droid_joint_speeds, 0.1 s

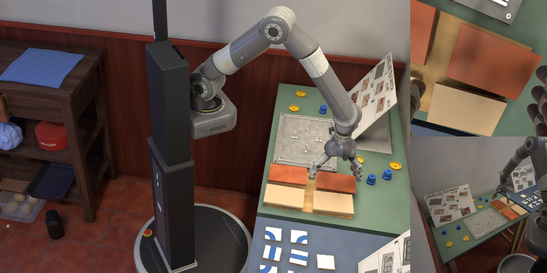R joints 50 36 2 105 -14 45 -41, 419 -400 91, 0 0 -100, 95 -30 1, 147, tips 0 -85 176, 30 85 178, 0 85 178, -30 85 178. Torso joints 824. Base. Camera -595 -1476 1390, 31 71 -63, 92 -40 1

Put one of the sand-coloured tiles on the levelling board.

[0.17, 0.13, -0.14, -0.18, 0.10, 0.05, 0.12, 0.00, 0.000, 0.000, 0.000, 0.000, 0.000, 0.000, 0.000, 0.000, 0.000, 0.000, 0.000, 0.000, 0.000, 0.000, 0.000, 0.00]
